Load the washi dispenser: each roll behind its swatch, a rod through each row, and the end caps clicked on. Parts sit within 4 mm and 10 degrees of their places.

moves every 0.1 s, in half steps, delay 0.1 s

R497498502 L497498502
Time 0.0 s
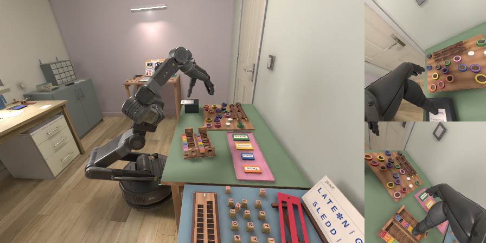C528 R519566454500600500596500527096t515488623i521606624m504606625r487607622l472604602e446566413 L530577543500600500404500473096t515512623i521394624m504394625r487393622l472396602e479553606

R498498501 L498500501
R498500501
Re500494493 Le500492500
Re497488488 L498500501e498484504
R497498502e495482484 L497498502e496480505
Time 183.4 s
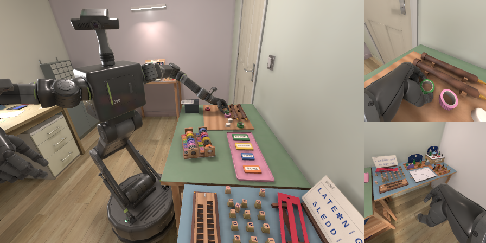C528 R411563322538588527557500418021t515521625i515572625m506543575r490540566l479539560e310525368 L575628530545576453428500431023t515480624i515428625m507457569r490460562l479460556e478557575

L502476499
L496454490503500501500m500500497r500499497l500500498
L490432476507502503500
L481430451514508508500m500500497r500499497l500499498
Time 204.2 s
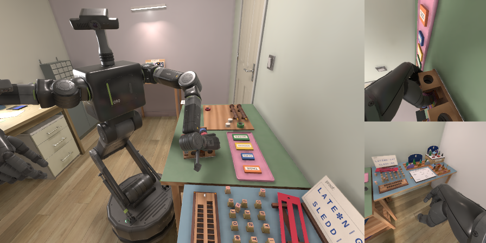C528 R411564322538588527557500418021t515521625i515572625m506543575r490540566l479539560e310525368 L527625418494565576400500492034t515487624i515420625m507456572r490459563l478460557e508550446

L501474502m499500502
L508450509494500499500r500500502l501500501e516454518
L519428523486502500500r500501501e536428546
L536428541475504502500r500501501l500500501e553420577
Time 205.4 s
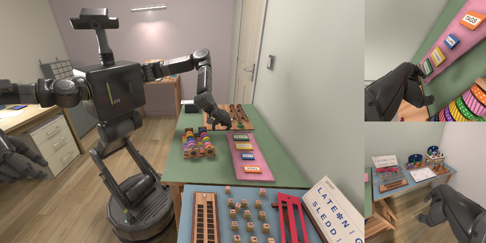C528 R411564322538588527557500418021t515521625i515572625m506543575r490540566l479539560e310525368 L548611439496595531400495502034t515487624i515420625m506456575r490460566l478461559e527530500

L549500559459506502500
L551500558459506502500e478536634
L551500558459504502500e469540628
Re501500502 L552502560459504502500e459538618
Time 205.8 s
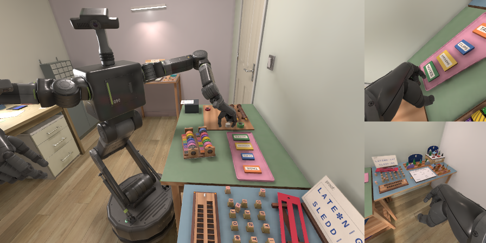C528 R411563322539588527557500418021t515521625i515572625m506543575r490540566l479539560e310525368 L557611448495600506400494506034t515487624i515420625m506456575r490460566l478461559e525534521

L552504557459506502500e457532600
L555500557456506502500
L552506560457506503500
L552506560459504502500
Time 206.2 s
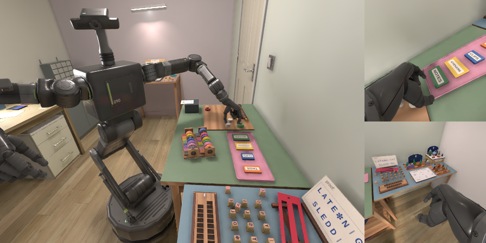C528 R411563322538588527557500418021t515521625i515572625m506543575r490540566l479539560e310524368 L568612460492596474401495512034t515487624i515420625m506456575r490460566l478461559e515542546

L555506557459504502500
L548506550463504502500
L538508538472504501500
L528512530479504501500
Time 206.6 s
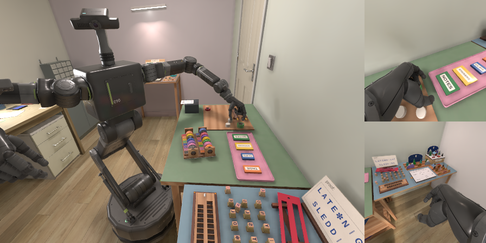C528 R411563322538588527557500418021t515521625i515572625m506543575r490540566l479539560e310524368 L577613469489587452401497516034t515487624i515420625m506456575r490460566l478461559e510544552

L525514525482502502500
L525514525484502501500
L523530521486502500500
L521546518486502500500
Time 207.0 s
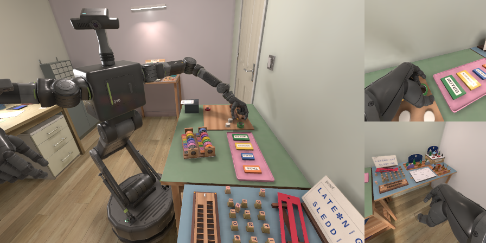C528 R411563322538588527557500418021t515521625i515572625m506543575r490540566l479539560e310524368 L583615475488580441402499518034t515487624i515420625m506456575r490460566l478461559e509546553

L514554510
L506548506496500500500e504536491
L500532500
L498516501
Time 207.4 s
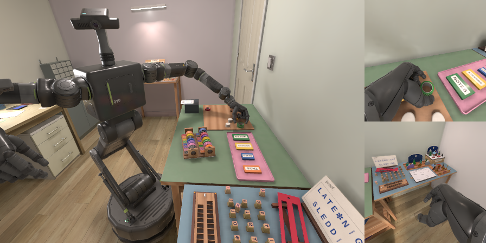C528 R411563322538588527557500418021t515521625i515572625m506543575r490540566l479539560e310524368 L586625477487576436402500519034t515487624i515420625m506456575r490460566l478461559e511552550

hold
hold
hold
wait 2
L500500496
